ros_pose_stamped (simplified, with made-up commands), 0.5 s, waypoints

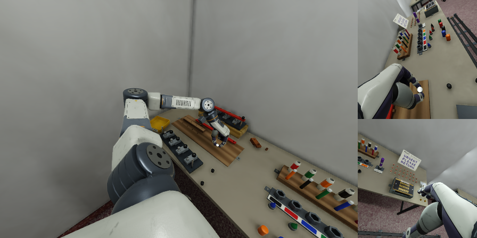R 337 -498 434, 0 0 -100, 100 0 0, 96, tips 15 -12 123, 21 106 124, 4 106 125, -13 107 122, -28 104 102. L 444 395 127, -8 -7 -99, -63 77 -1, 2, tips 15 -35 124, 16 -59 125, 6 -45 63, -10 -42 56, -22 -42 51. Base. Head 67 36. Camera 84 80 608, 32 74 -59, 92 -40 0
right_pose: {position: {x: 0.3371, y: -0.4980, z: 0.4335}, orientation: {x: -0.707, y: -0.707, z: -0.001, w: 0.000}}
right_gripper: {position: 0.0960}
right_thumb: {thumb_x: 0.0149, thumb_y: -0.0120, thumb_z: 0.1231}
right_index: {index_x: 0.0211, index_y: 0.1056, index_z: 0.1242}
right_middle: {middle_x: 0.0039, middle_y: 0.1063, middle_z: 0.1253}
right_ring: {ring_x: -0.0126, ring_y: 0.1067, ring_z: 0.1216}
right_little: {little_x: -0.0281, little_y: 0.1044, little_z: 0.1022}
left_pose: {position: {x: 0.4442, y: 0.3945, z: 0.1269}, orientation: {x: 0.335, y: -0.940, z: 0.021, w: 0.051}}
left_gripper: {position: 0.0019}
left_thumb: {thumb_x: 0.0152, thumb_y: -0.0349, thumb_z: 0.1242}
left_index: {index_x: 0.0161, index_y: -0.0590, index_z: 0.1253}
left_middle: {middle_x: 0.0063, middle_y: -0.0448, middle_z: 0.0627}
left_ring: {ring_x: -0.0097, ring_y: -0.0421, ring_z: 0.0561}
left_little: {little_x: -0.0219, little_y: -0.0417, little_z: 0.0508}
base: {forward: 0.0000, left: 0.0000, turn_left: 0.000}
head: {pan: 1.164, tilt: 0.630}

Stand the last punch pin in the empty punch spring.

right_pose: {position: {x: 0.3371, y: -0.4980, z: 0.4334}, orientation: {x: -0.707, y: -0.707, z: 0.000, w: 0.000}}
left_pose: {position: {x: 0.3039, y: 0.4268, z: 0.1170}, orientation: {x: 0.349, y: -0.900, z: 0.093, w: 0.243}}
left_gripper: {position: 0.0000}
left_thumb: {thumb_x: 0.0172, thumb_y: -0.0512, thumb_z: 0.1188}
left_index: {index_x: 0.0187, index_y: -0.0425, index_z: 0.1190}
left_middle: {middle_x: 0.0063, middle_y: -0.0448, middle_z: 0.0626}
left_ring: {ring_x: -0.0098, ring_y: -0.0414, ring_z: 0.0566}
left_little: {little_x: -0.0214, little_y: -0.0411, little_z: 0.0509}
base: {forward: 0.0001, left: 0.0000, turn_left: 0.000}
head: {pan: 1.163, tilt: 0.630}
